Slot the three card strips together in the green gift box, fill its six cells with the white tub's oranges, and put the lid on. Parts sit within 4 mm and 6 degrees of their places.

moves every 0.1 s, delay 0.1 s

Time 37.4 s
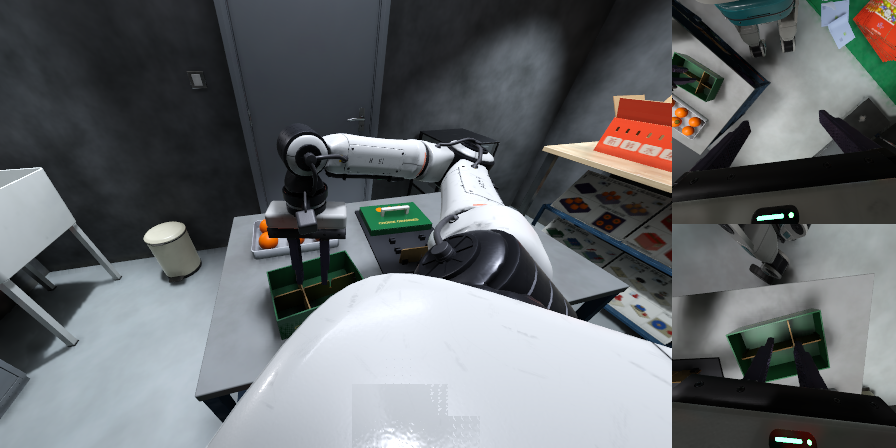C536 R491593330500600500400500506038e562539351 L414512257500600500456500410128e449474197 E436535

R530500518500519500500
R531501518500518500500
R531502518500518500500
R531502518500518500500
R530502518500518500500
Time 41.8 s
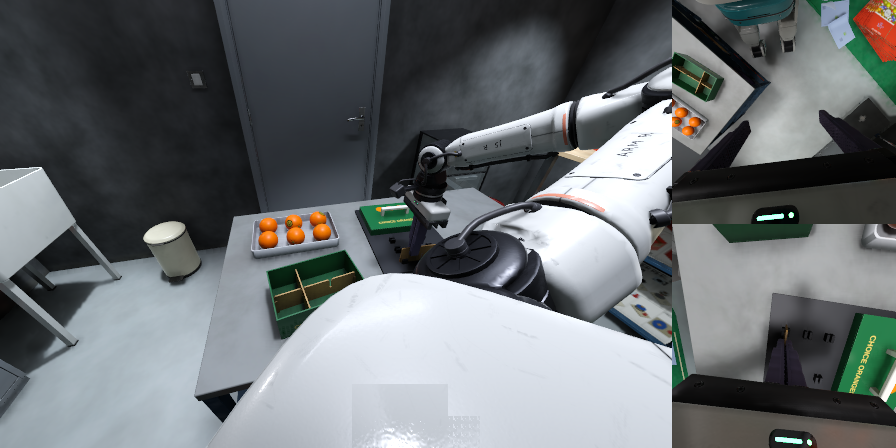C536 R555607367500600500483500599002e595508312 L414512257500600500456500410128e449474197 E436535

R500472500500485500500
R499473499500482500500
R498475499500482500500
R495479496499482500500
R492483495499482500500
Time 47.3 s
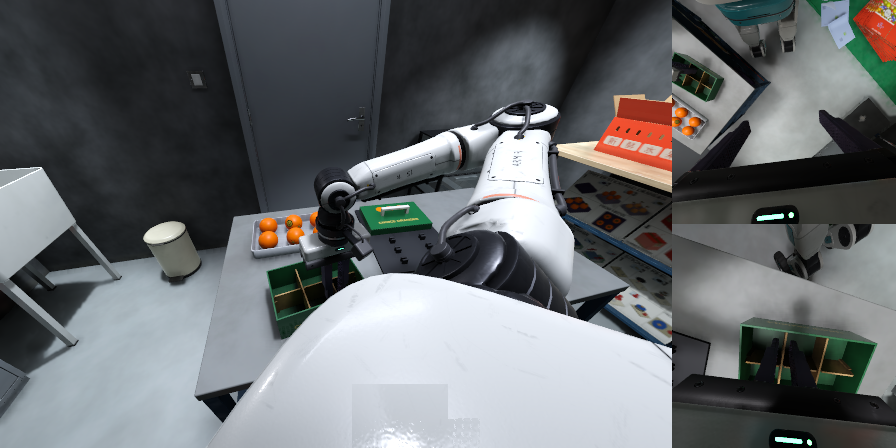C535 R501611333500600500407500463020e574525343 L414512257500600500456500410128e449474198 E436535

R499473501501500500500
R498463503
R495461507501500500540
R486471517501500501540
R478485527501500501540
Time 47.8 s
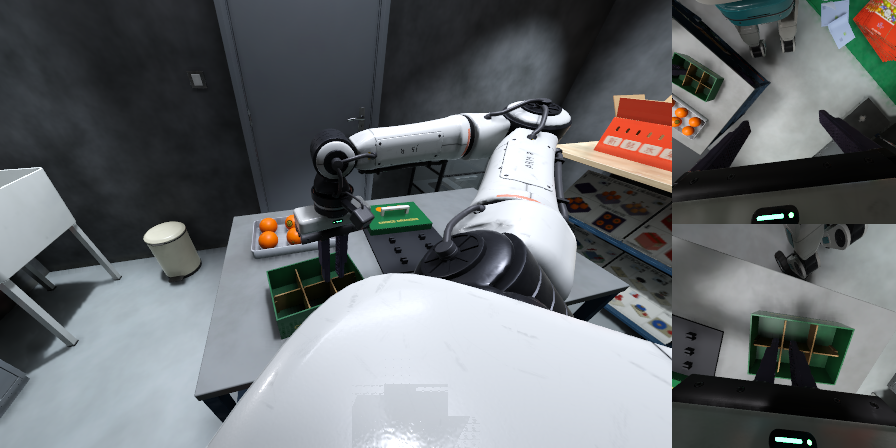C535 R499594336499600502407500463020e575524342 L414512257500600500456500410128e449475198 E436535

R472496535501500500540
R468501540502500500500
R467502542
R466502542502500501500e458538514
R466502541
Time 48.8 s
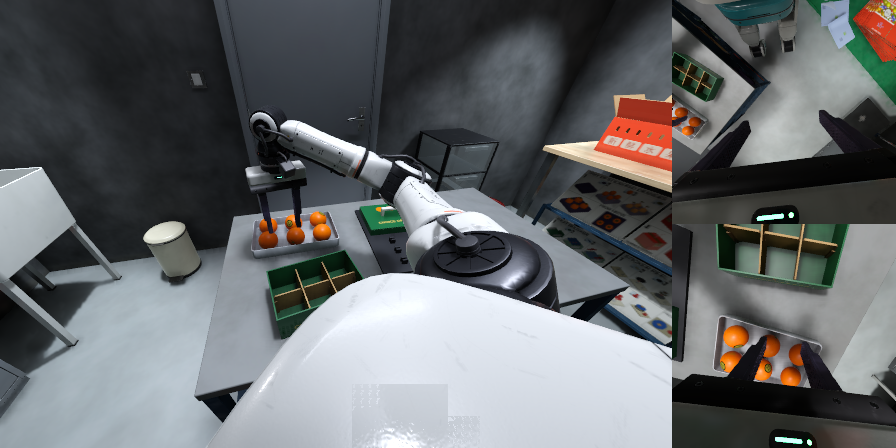C536 R465594378498600505407500463063e537552356 L414512257500600500456500410128e449475197 E436535

R466502543503500501500
R467502541503500501500
R474502533
R481503525503500501500
R489505516
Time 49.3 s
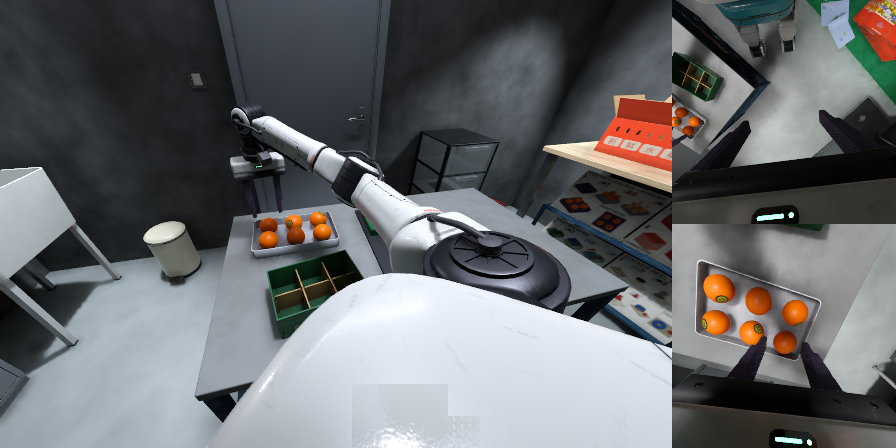C536 R449595398497600506407500463063e513550354 L414512257500600500456500410128e449474197 E436535

R495507508503500501500
R498507504
R499506502
R500505501
R500503501
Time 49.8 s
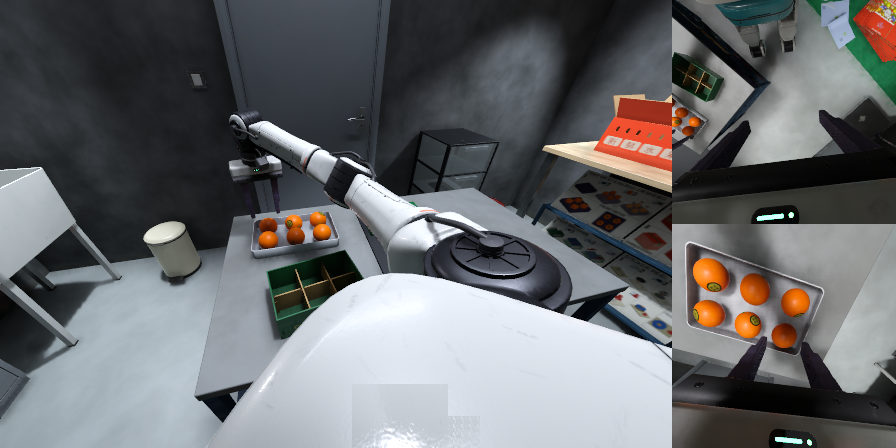C536 R447599401497600509407500463063e509550353 L414512257500600500456500410128e449474197 E436535

R500501501
hold
hold
R500510500
R500520501500500500497
R500524501
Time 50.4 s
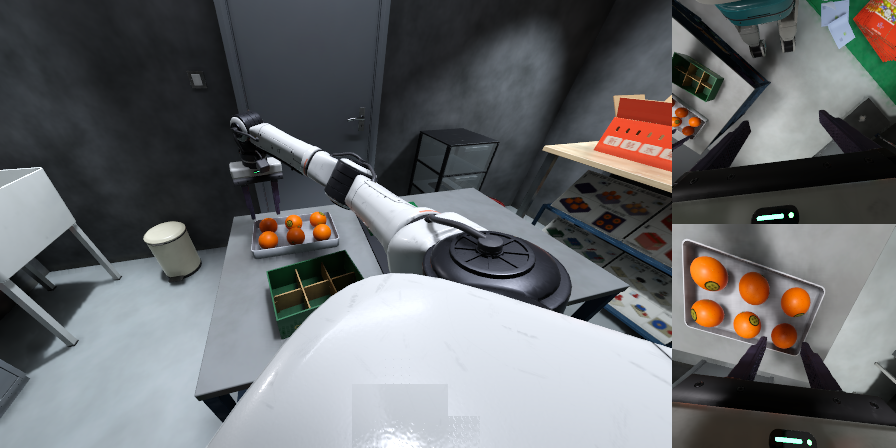C535 R447601401496599510407500463063e509551353 L414512257500600500456500410128e449474198 E436535

R500521500
R500513500500500501497
hold
R500500500500500500497
hold
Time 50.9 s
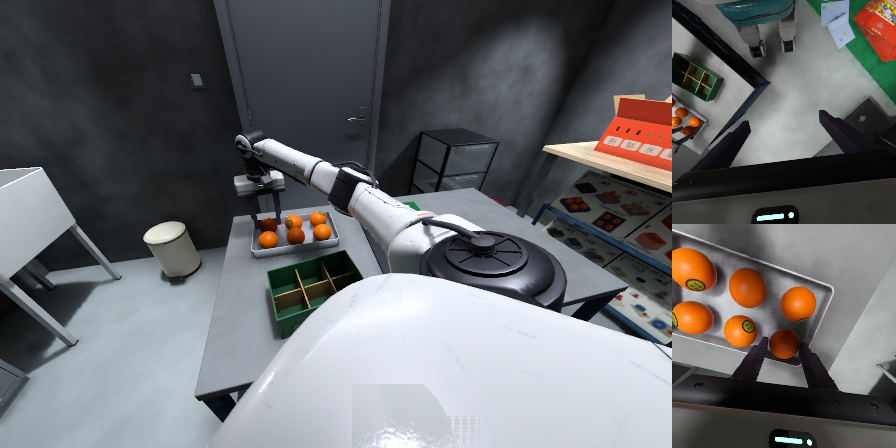C536 R447610401496599509407500463058e511554352 L414512257500600500456500410128e449474197 E436535

R499500500500500500497
hold
R500499500500500500497
R500499500500500500497
R500499500500500500497
hold
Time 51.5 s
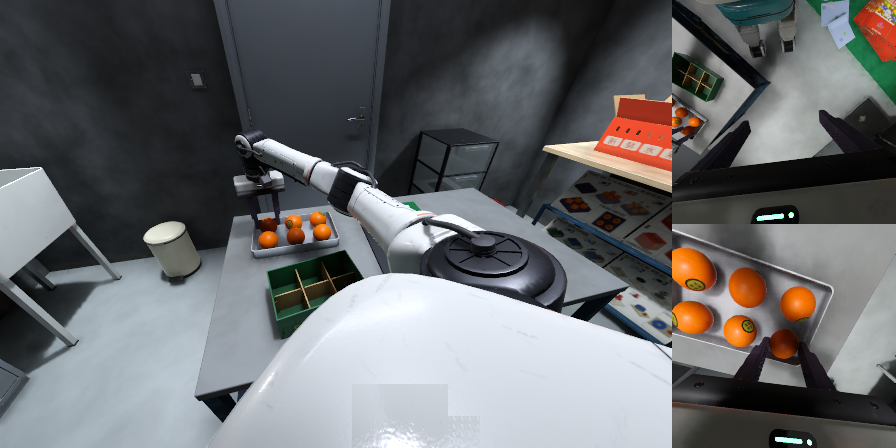C536 R447609401496599509407500463053e510554352 L414512257500600500456500410128e449474197 E436535

R500500500500500500497
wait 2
R500487500
R500472499499500501500
R501459495498500502500
R504455490497500502500
R509462478497500503500
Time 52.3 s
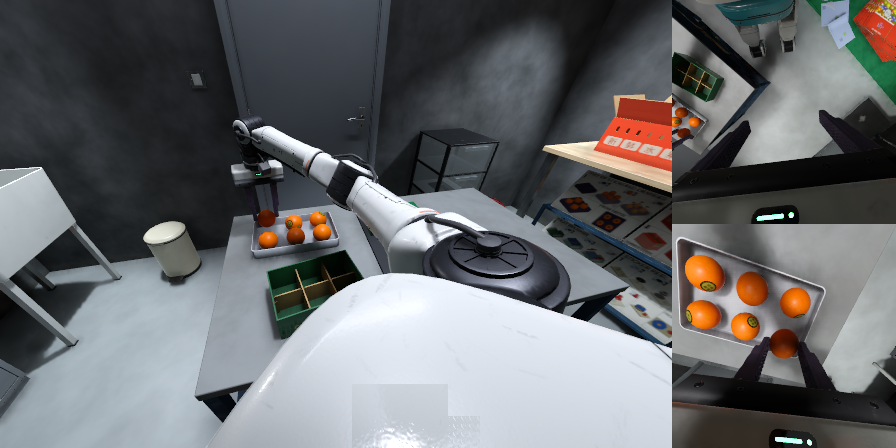C536 R447599400495600508407498463053e510550353 L414512257500600500456500410128e449474197 E436535

R513474466497500503500
R518488457496500503500e539504507
R521497450495499503500
R523501447495499502500
R522500447496500502500
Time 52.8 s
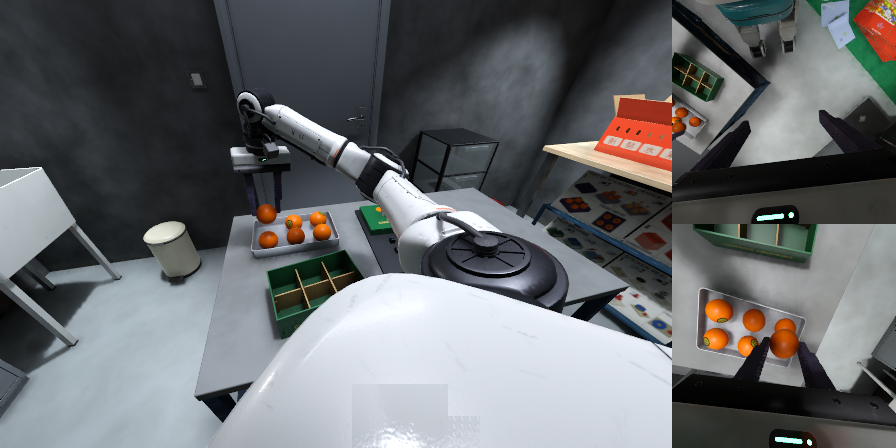C536 R455587381488599503408490463053e527549356 L414512257500600500456500410128e449475198 E436535

R521500447496500502500
R521501447495499503500
R522501447495499503500
R521500449495500502500
R517502458495500502500
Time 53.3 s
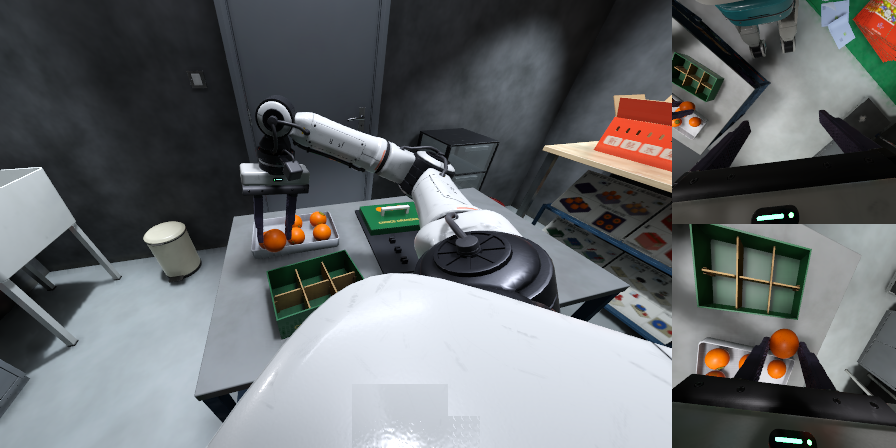C536 R467587353483599497409483462053e548547355 L414512257500600500456500410128e449475198 E436535

R512504470
R507505482
R502507491498500500500
R500507497
R500506499
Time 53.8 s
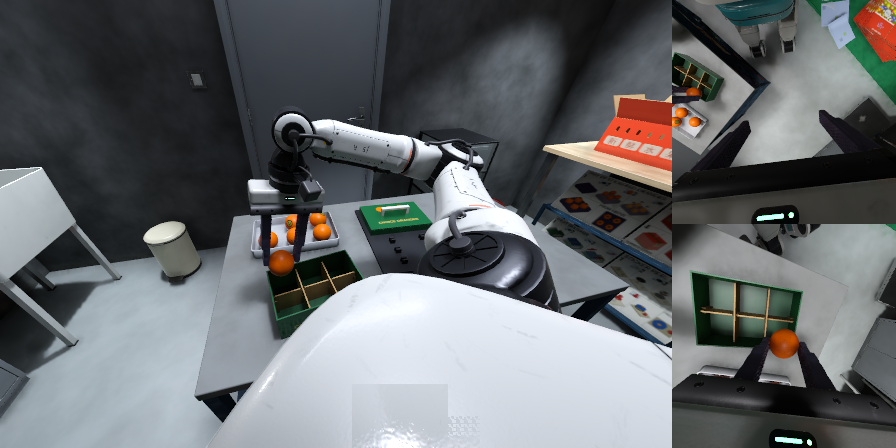C535 R472589338481598493409480463053e557543353 L414512257500600500456500410128e449475198 E436535

R501504500
R500503500
hold
hold
hold
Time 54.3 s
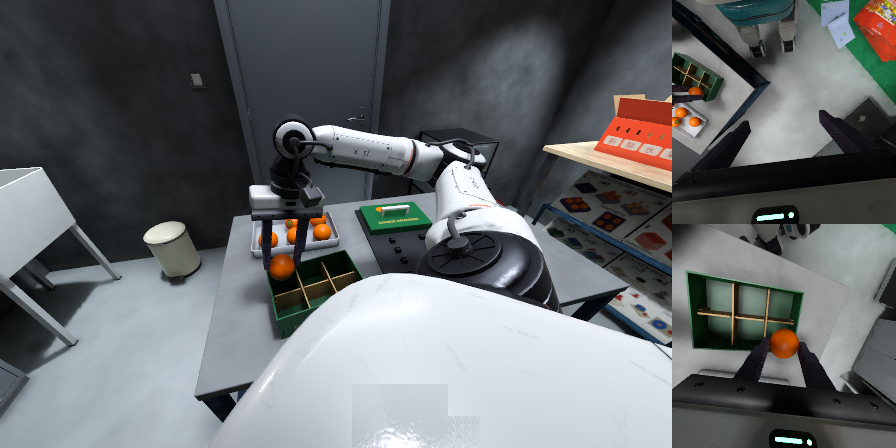C536 R472591338481598492409480463053e558543353 L414512257500600500456500410128e449474198 E436535

R500511501
R500522502500500501500
R500526501
R500523500500500500511
R500514500
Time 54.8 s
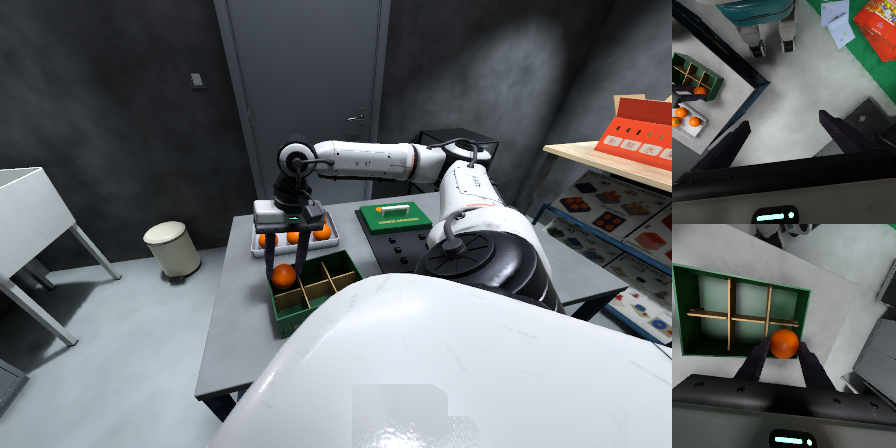C536 R472600339481598492409479463053e560542352 L414512257500600500456500410128e449474198 E436535

R500505500
hold
hold
hold
R500488501500500499500
R500476504501500498500
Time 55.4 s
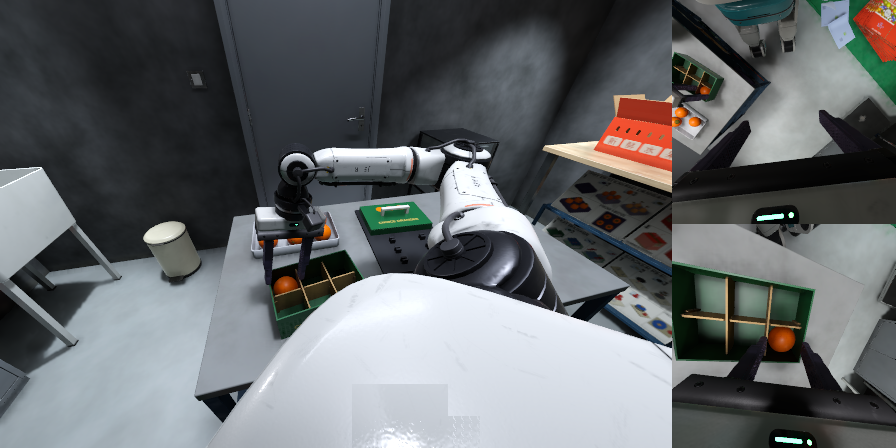C536 R472603339481598492409479463064e560542352 L414512257500600500456500410128e449475198 E436535

R499475513501500498500
R498480523501500497500
R497489535502500496500
R496498545502500496500
R495502549502500496500
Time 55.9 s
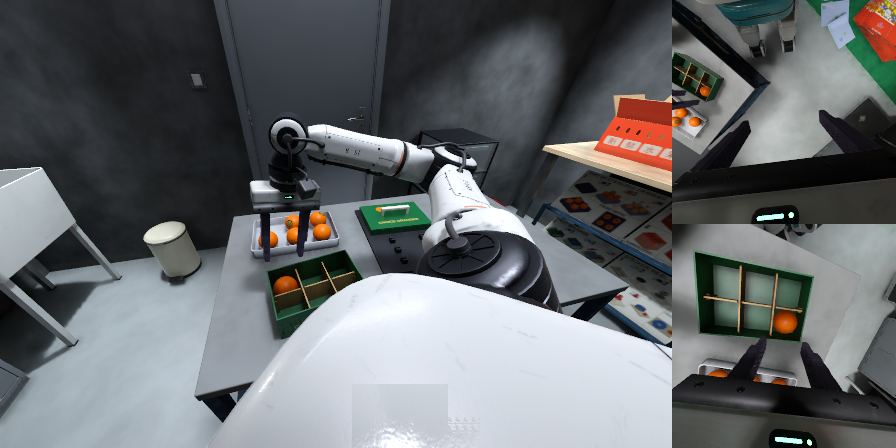C535 R472592349486599494408485463064e554545354 L414512257500600500456500410128e449474198 E436535

R496503550502500496500
R496503550502500497500
R496503551502500497500
R496503551503500496500
R495503551503500496500
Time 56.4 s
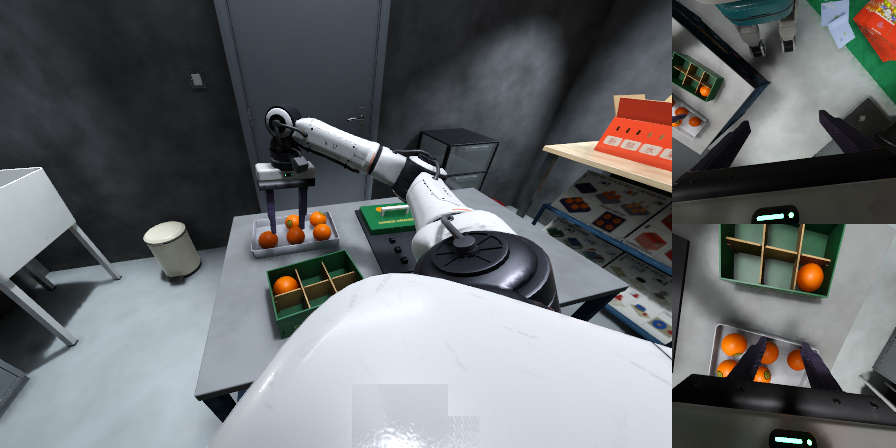C535 R469593376492600496408491463064e542550356 L414512257500600500456500410128e449474198 E436535

R495502551503500497500
R495503549504500497500
R496504540504500497500
R498505529
R499506517
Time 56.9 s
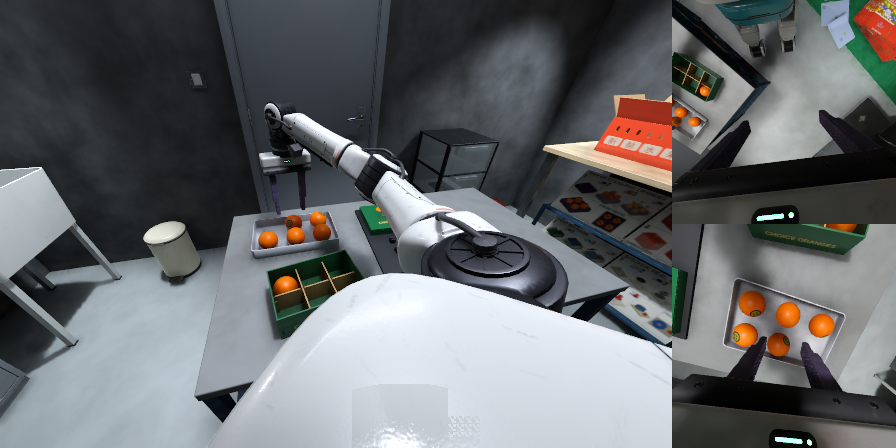C536 R467595401499600498407498462064e523549356 L414512257500600500456500410128e449474197 E436535

R499506509502501499500
R499507504
R499506502501500500500
R501505501
R501503500
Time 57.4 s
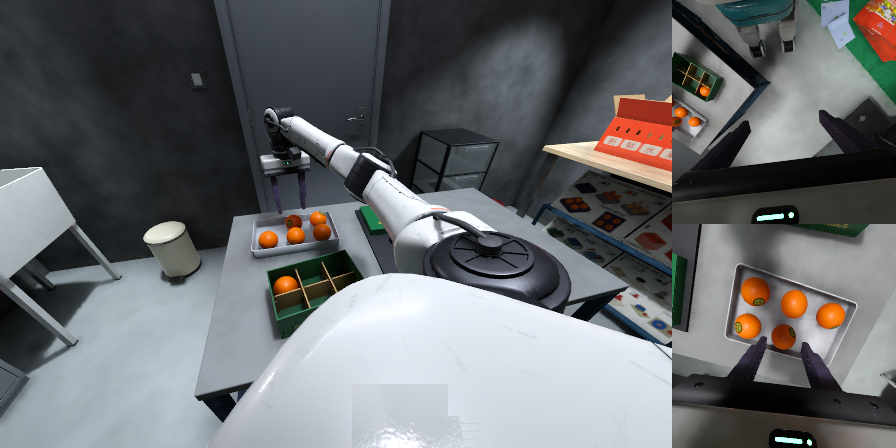C535 R467598406500600500407500463064e519549355 L414512257500600500456500410128e449474198 E436535

R500502500
hold
hold
hold
R499509500
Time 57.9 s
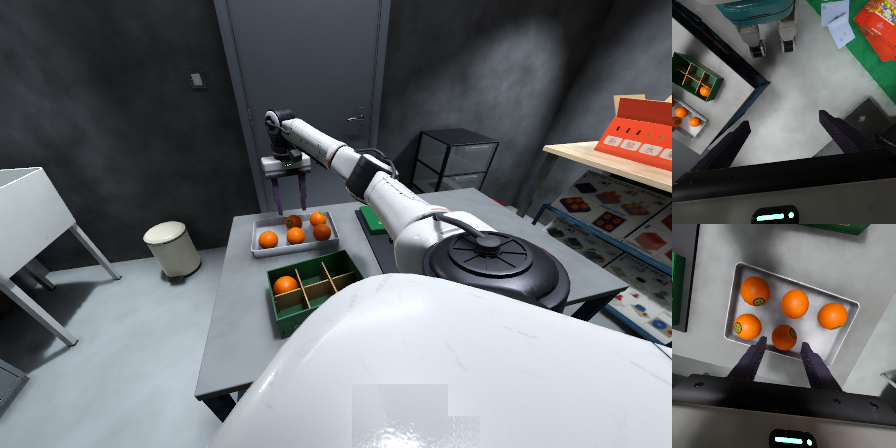C536 R467599406500600500407500463064e520549355 L414512257500600500456500410128e449474198 E436535

R499519500500500500497
R499524500
R500522500
R500513500501500500497
R500504501
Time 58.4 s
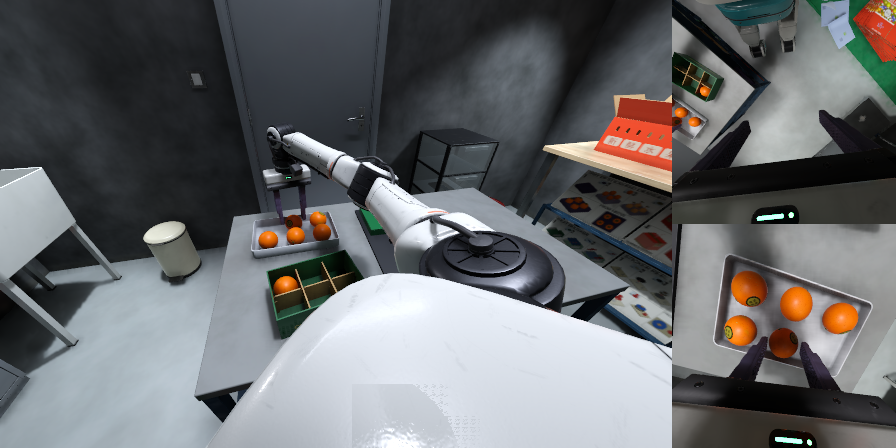C536 R467609406500600500407500463058e520553355 L414512257500600500456500410128e449474198 E436535

R500500500500500500497
hold
R500500500500500500497
hold
R500500500500500500497
R500499500500500500497
R500499500500500500497
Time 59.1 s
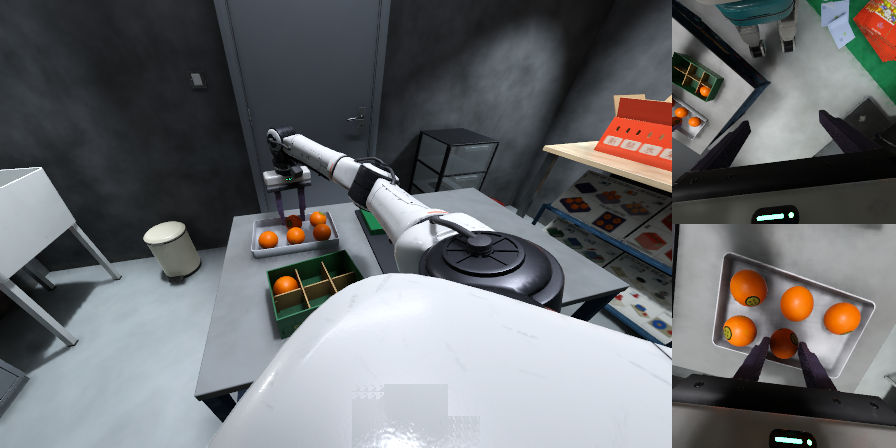C536 R467610406500600500407500463053e521553355 L414512257500600500456500410128e449474198 E436535

hold
R500500500500500500497
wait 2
R500487500
R500473499
R501460497
R503455492
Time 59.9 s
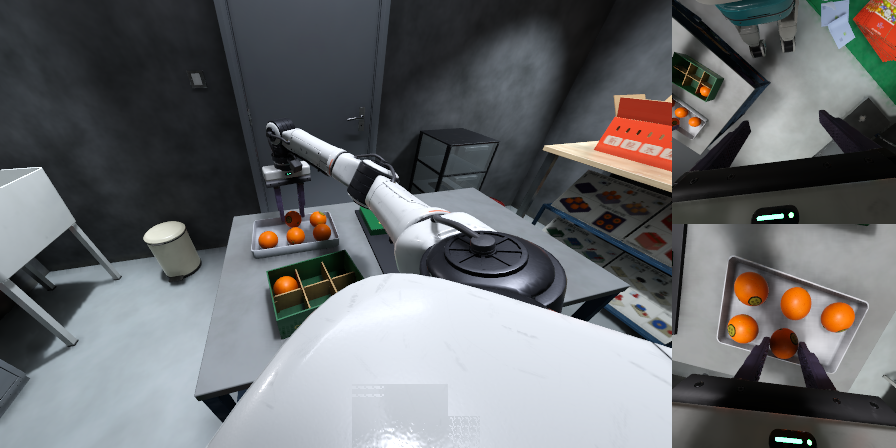C536 R466604406500600500407500463053e520551355 L414512257500600500456500410128e449474197 E436535

R507461480e518487503
R511473468e532489504
R516487458499500500500
R517496451
R518501447
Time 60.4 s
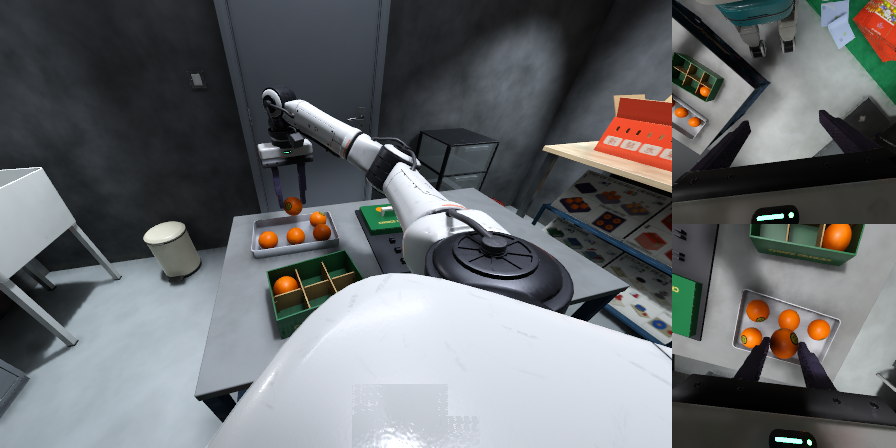C536 R471587393500600501407500463053e532545357 L414512257500600500456500410128e449475198 E436535

R518501447
R518501448
R518500448
R518500447
R517501449
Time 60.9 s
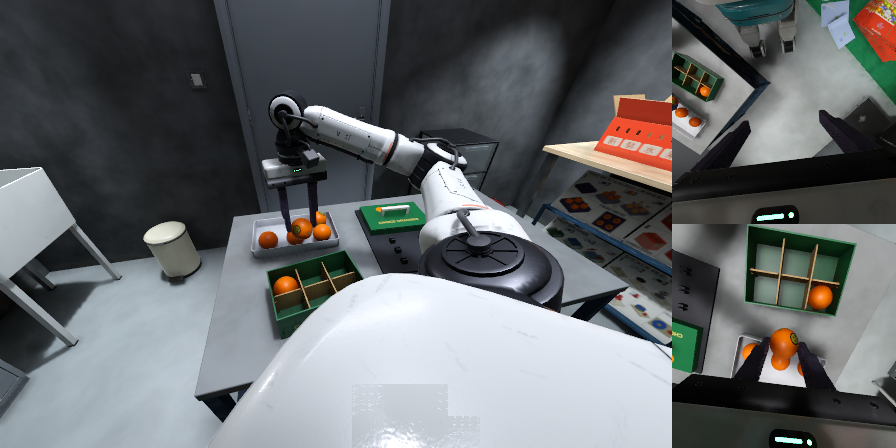C536 R481587365500600502407500463053e552543354 L414512257500600500456500410128e449475198 E436535

R514503459
R510504470
R505505482
R502506492
R501507497
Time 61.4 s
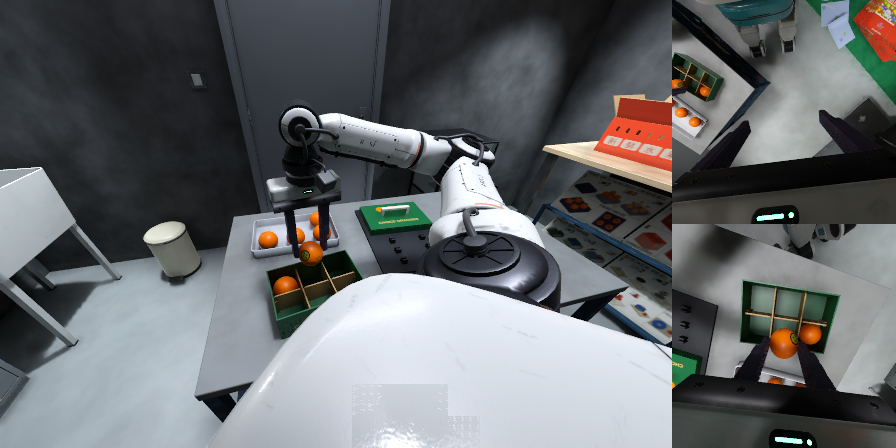C536 R487588345500600501407500463053e560540352 L414512257500600500456500410128e449475198 E436535

R500506499
R500505500
R500503500
hold
hold
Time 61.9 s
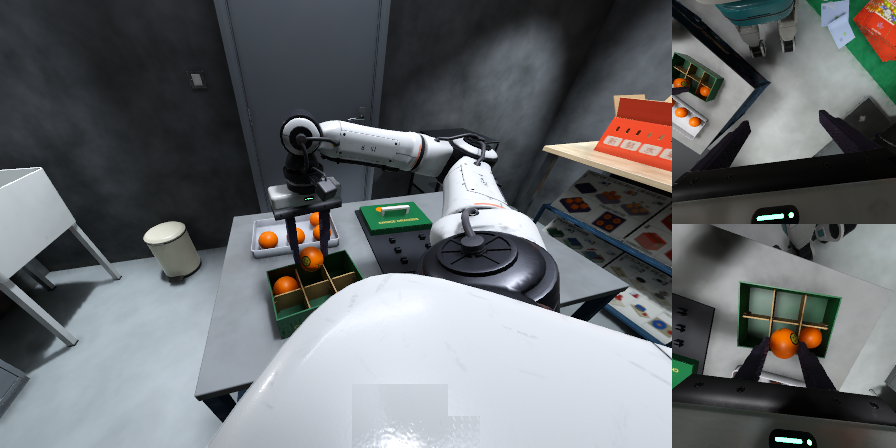C536 R488591345500600500407500463053e561540351 L414512257500600500456500410128e449474197 E436535

R500508500
R499517501
R499521501
R500521501
R500520500
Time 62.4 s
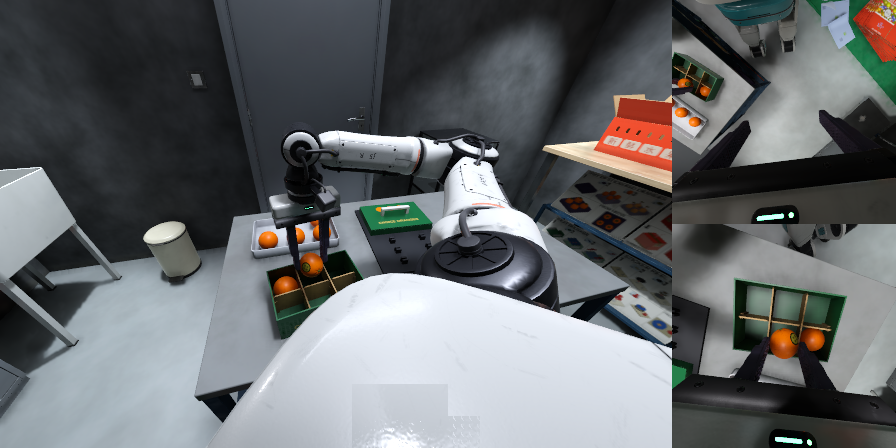C536 R487597345500600500407500463053e562540351 L414512257500600500456500410128e449474197 E436535

R500518500500500500511
R500510500
hold
hold
hold
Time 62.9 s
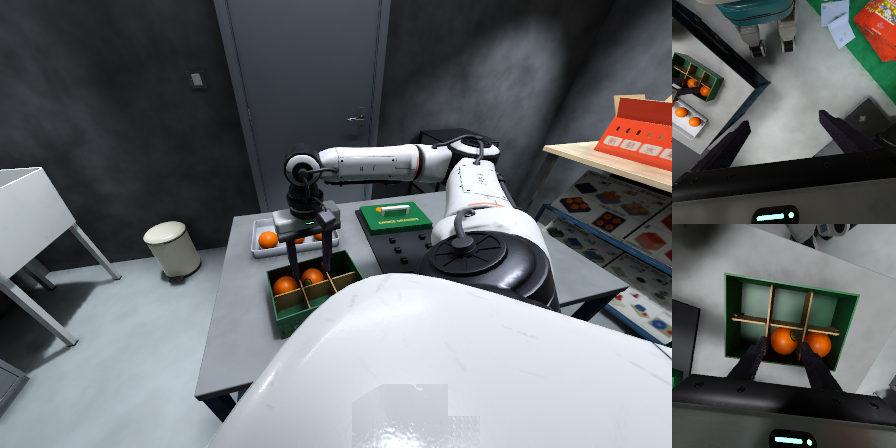C536 R487605345500600500407500463064e562540351 L414512257500600500456500410128e449474197 E436535

hold
R500488500
R500476502
R499472510
R499475519
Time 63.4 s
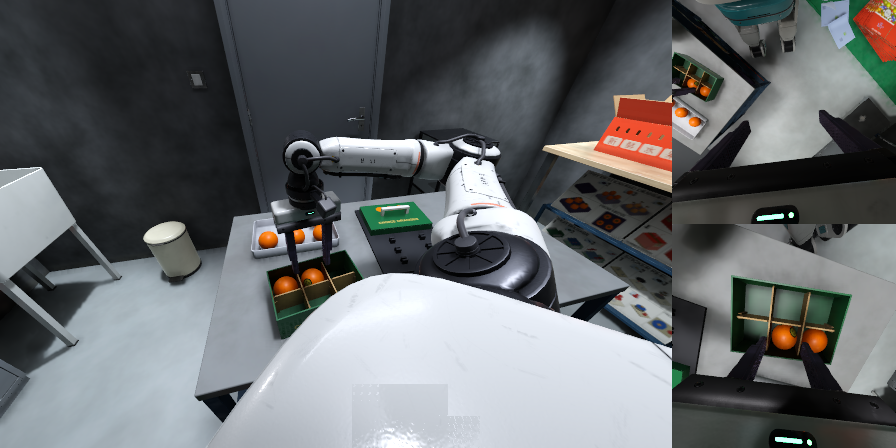C535 R487598346500600500407500463064e562540351 L414512257500600500456500410128e449474198 E436535

R500486532
R500496543
R500501548500500500500
R499502550
R499503550
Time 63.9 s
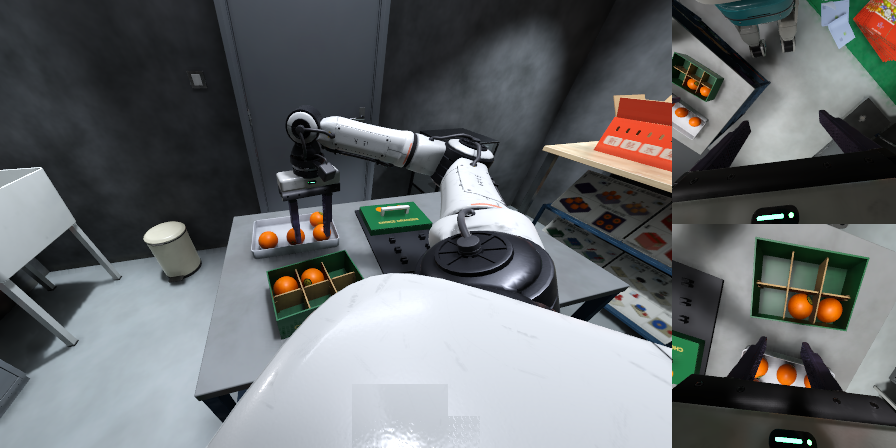C536 R487593367500600499407499463064e560541352 L414512257500600500456500410128e449474197 E436535

R500503551
R499503551
R499503551
R499503551
R499503549
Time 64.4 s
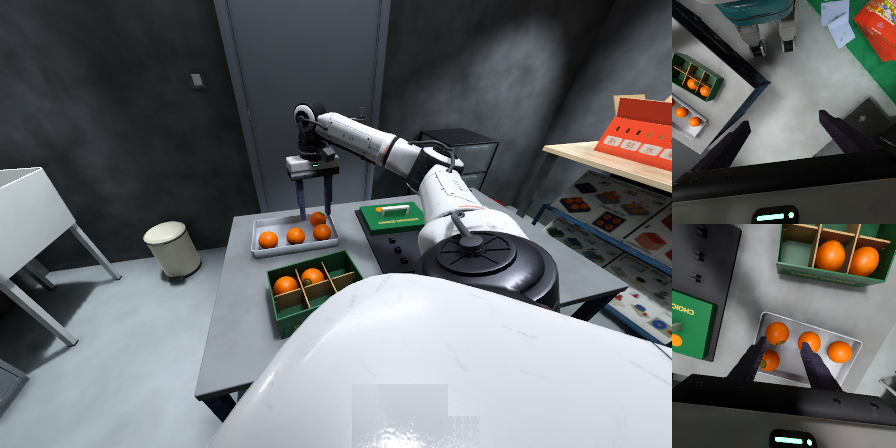C536 R487594394500600498407499463064e550545355 L414512257500600500456500410128e449474197 E436535

R499504539
R499505528
R499506517
R500507509
R500507504
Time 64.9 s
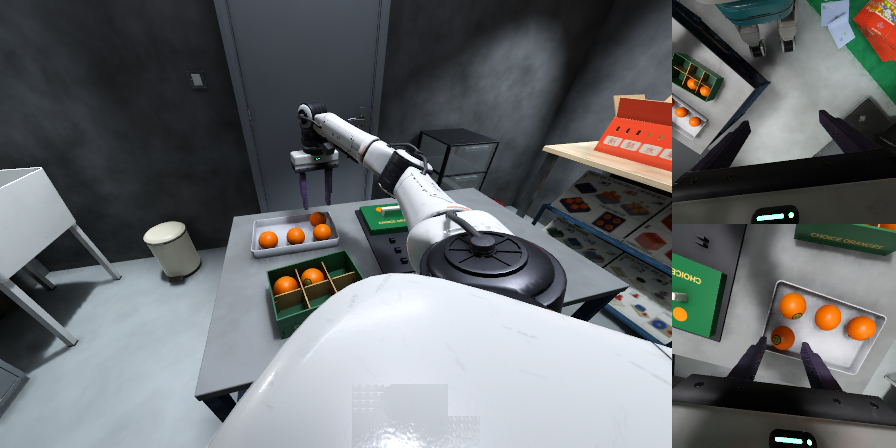C536 R487597410500600499407499463064e536547356 L414512257500600500456500410128e449474197 E436535

R500506501
R500504500
R500503500
hold
hold
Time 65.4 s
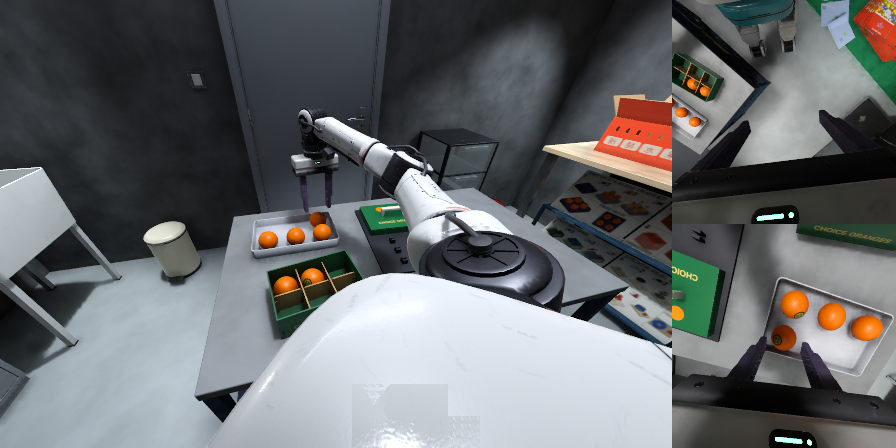C536 R487600410500600500407500463064e537548356 L414512257500600500456500410128e449474197 E436535

hold
R500510501
R500520501500500500497
R500523501
R500521500
R500513500501500500497
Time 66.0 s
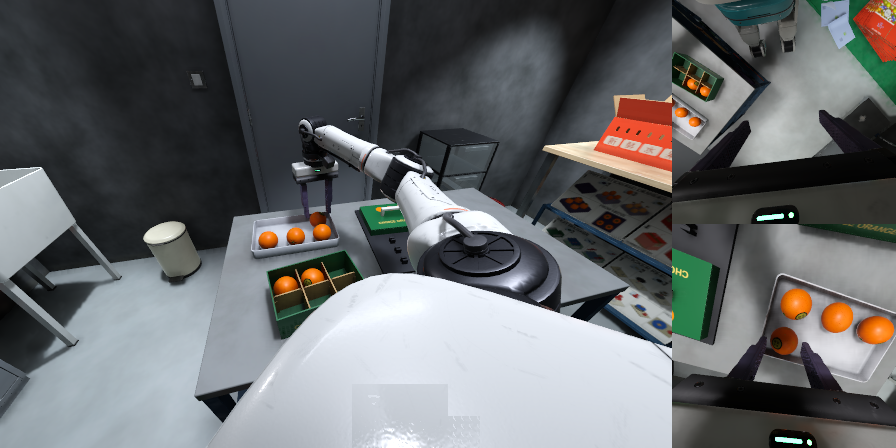C536 R487606410500600500407500463061e537550356 L414512257500600500456500410128e449474197 E436535

R500504500
R500500500500500500497
hold
R499500500500500500497
hold
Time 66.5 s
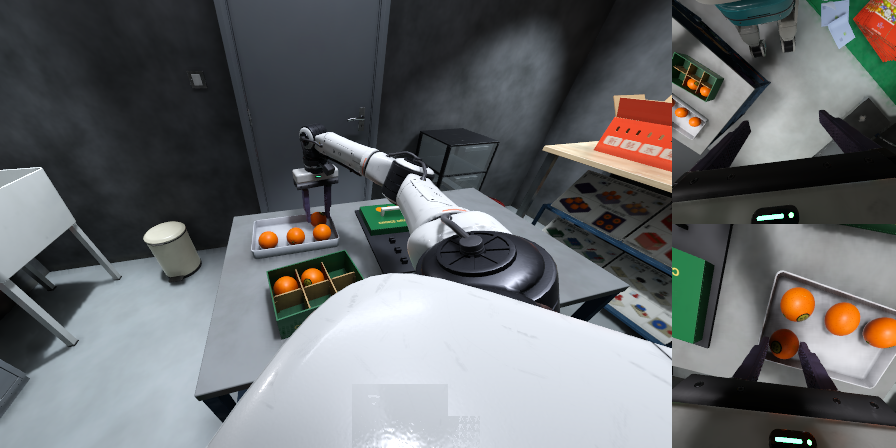C536 R487610410500600500407500463055e538551356 L414512257500600500456500410128e449474197 E436535

R500499500500500500497
R500499500500500500497
R500499500500500500497
hold
R500500500500500500497
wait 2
R500488500
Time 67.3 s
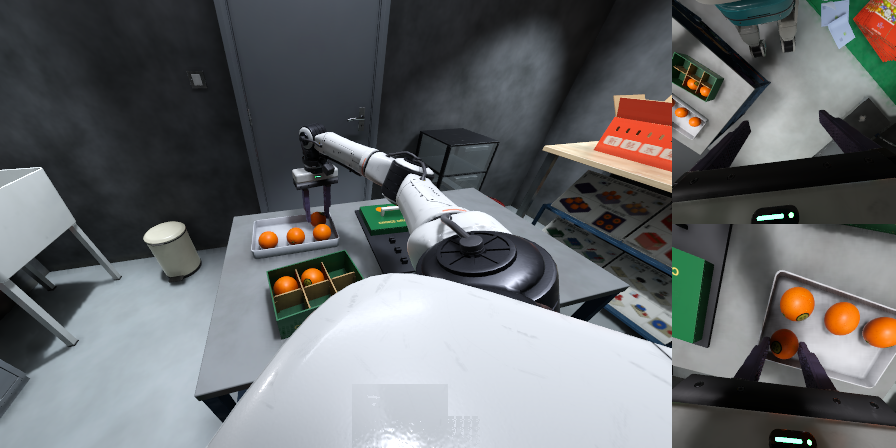C536 R487610410500600500407500463053e538551356 L414512257500600500456500410128e449474197 E436535

R500474499
R501461497501500498500
R503456494501500497500
R506462482501500496500
R509472470502500496500
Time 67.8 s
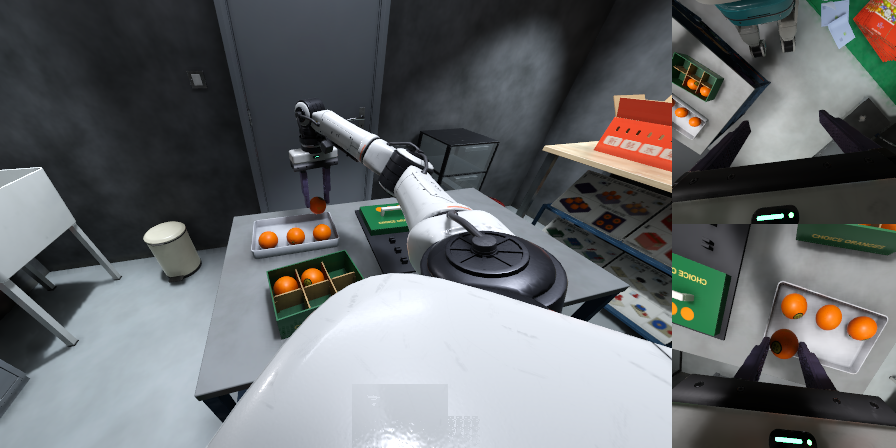C536 R487593408503600501407503463053e536547356 L414512257500600500456500410128e449474198 E436535

R512485460502500496500
R513495452501500496500
R514500448500500496500
R514500448499500496500
R514500448499500496500
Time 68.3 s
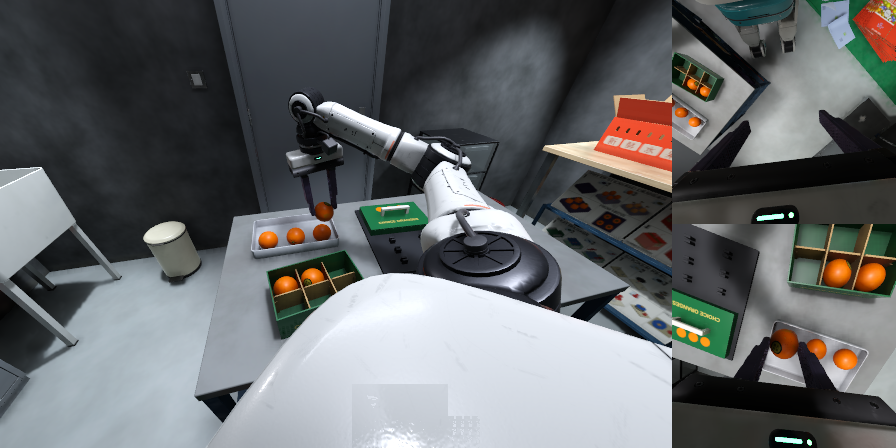C536 R494587384510599506408512463053e552543354 L414512257500600500456500410128e449475198 E436535

R513500448500500496500
R514500448500501496500
R513501450500501497500
R511502459499500497500
R508504470
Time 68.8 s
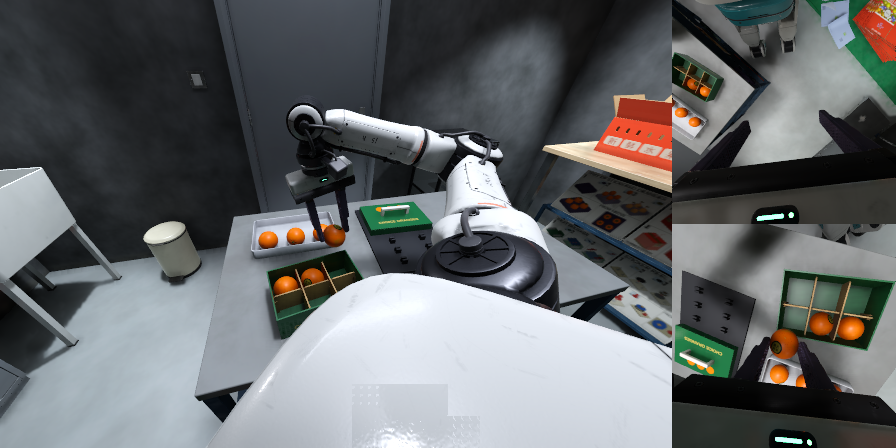C535 R501587357517598509409519464053e562539351 L414512257500600500456500410128e449475198 E436535

R504506483
R501507492499500499500
R500507496
R500506498
R500505500
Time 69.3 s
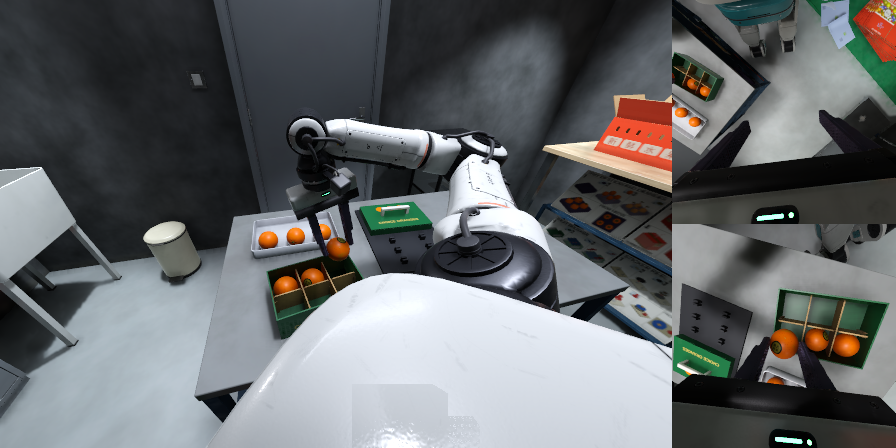C536 R503590351519598508409520463053e564538350 L414512257500600500456500410128e449474197 E436535

R500503500
hold
R500500500
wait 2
R500507500
R500514501
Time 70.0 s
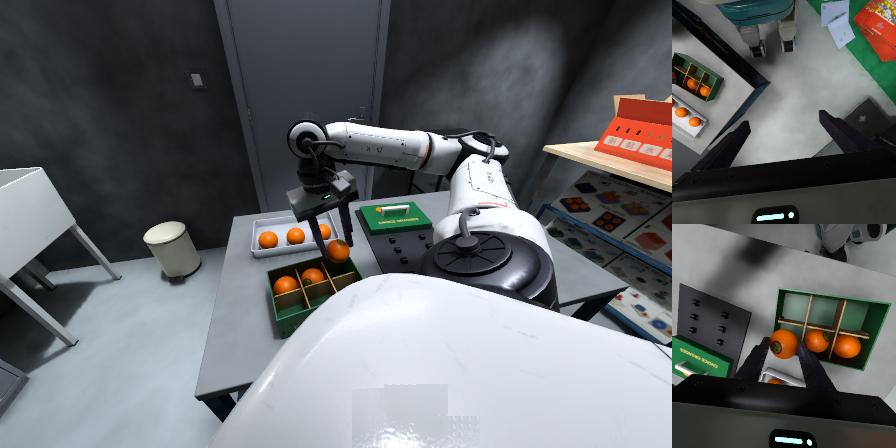C536 R503592351519598507409520463053e564538350 L414512257500600500456500410128e449474197 E436535

R500518501
R500518500
R500518500
R500516500500501500511
R500509500
